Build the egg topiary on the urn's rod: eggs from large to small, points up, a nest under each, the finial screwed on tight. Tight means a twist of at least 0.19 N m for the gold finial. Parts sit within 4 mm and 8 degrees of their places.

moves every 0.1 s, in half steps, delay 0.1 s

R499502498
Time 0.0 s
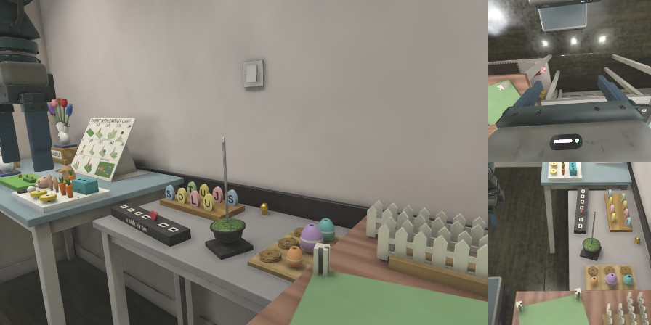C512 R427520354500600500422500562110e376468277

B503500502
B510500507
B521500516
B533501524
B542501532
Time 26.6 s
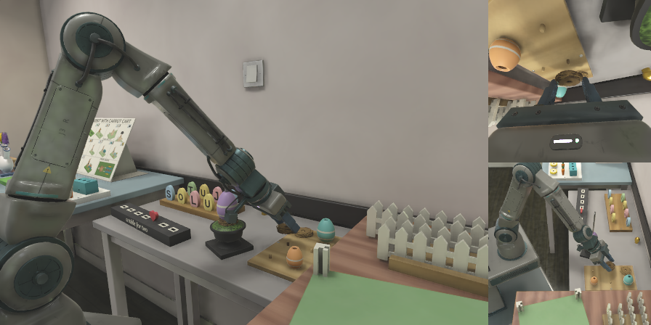C512 R529580436556576534448500586049e436476393

R483422486500496500500
R474406472500496500500
R468404467501494502500
R466410471500492503500
R469418479498492501500
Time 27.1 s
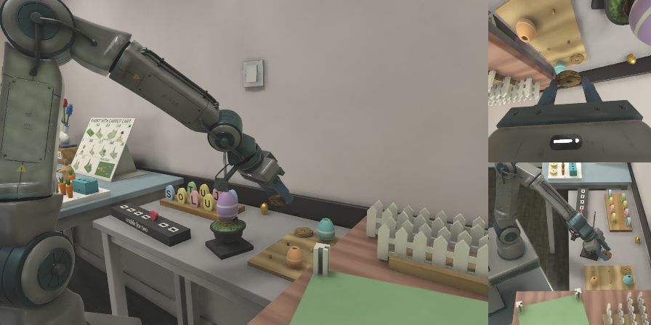C512 R523558431554576537444499583049e421471382

R471422487498494501500
R472414497500492500500e489500402
R470402507499492498500e484502425
R467398522499492498500
R467402535500492500500
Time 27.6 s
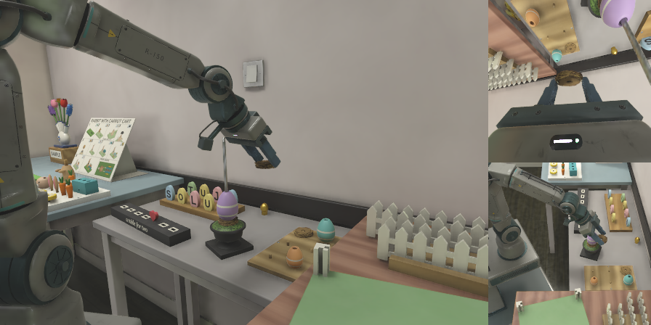C512 R515534430551576540439500579049e417469356

R463410543500490500500
R455416545500490500500
R432436541500492500500
R415462532500492500500
R420492519502494499500
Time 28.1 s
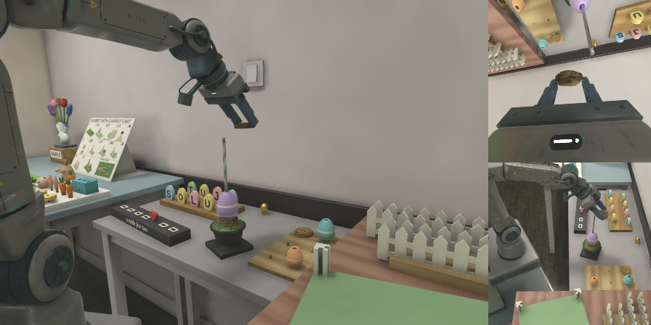C512 R501514440548576543433500574049e414470350

R439512511500496500500
R467522507
R487520503
R498514501
R500506500
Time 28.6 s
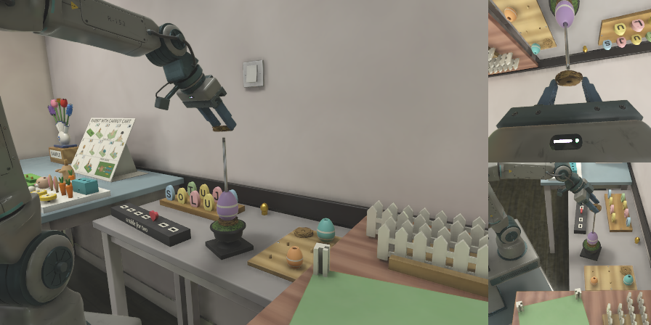C512 R490517442547576545431500572049e412471344

hold
hold
R500508500
R502518499
R502522499
R500524500
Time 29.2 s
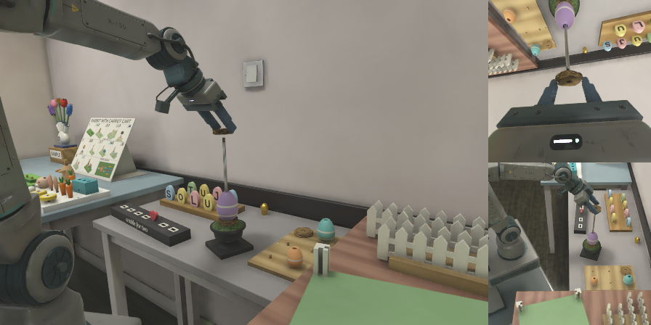C512 R490519442547576545431500572049e411471344

R500534500
R500548500
R501568502
R501586502
R500596500
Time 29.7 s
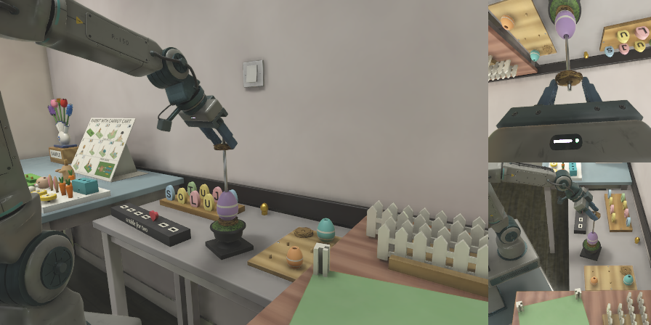C512 R490530442547576545431500572049e411470346

R500594500
R500582500
R500566500
R500544500
R500526500
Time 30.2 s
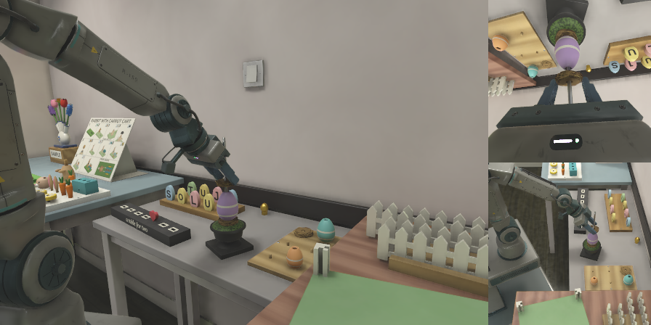C512 R491552442547576545431500572049e413469355

hold
R500504500
hold
hold
R500500500
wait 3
R500500500500500500521
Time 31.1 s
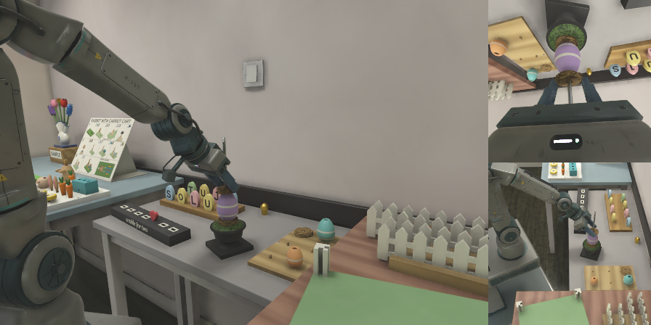C512 R491555443547576545431500572049e413469357

hold
hold
hold
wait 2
R490488490
R478474477
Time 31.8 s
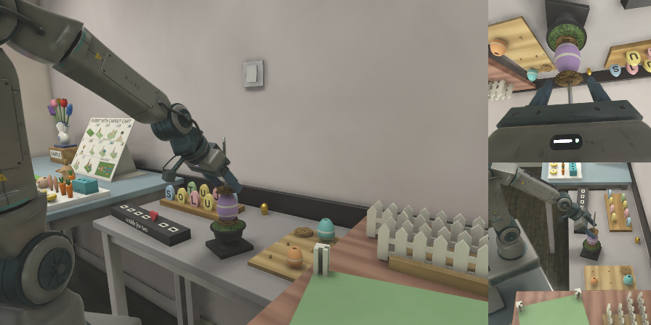C512 R490555442547576545431500572070e413469357

R467456454
R469450440500502500496
R511470431500508500500
R559506433500512500497
R593534446498514501500
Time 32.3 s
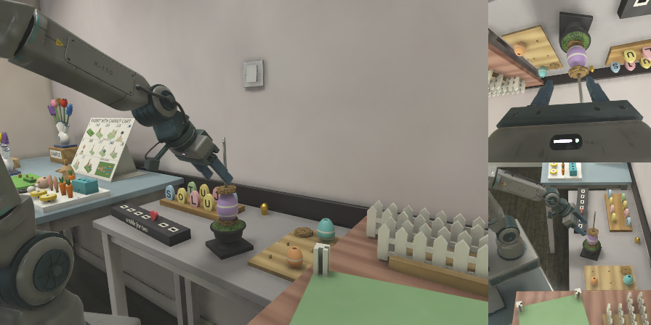C512 R488547429549576543434500575062e407472340

R598540458498514501497
R596542475500512500500
R589540486500512500500
R572532493500510500500
R543518498499508498500e519496557
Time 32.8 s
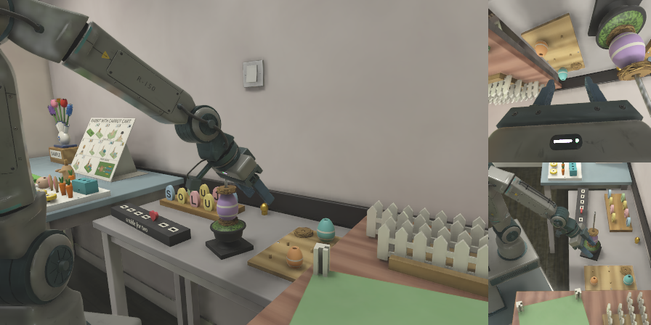C512 R512557420552577537442500582059e417469352

R523508502e505498540
R514506504e503498532
R514506504500502500500e506500523
R514508504e509500521
R513510503500502500500e510500518
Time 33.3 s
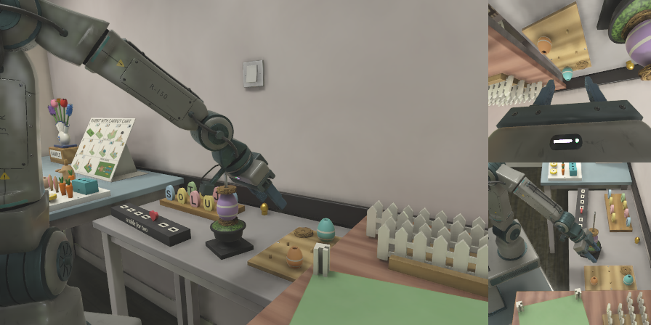C512 R517559421554576535445500584059e420469362

R513506503500502500500e507500518
R513502503e507500512
R513502503500502500500e514502501
R514506501
R514508501500502500500
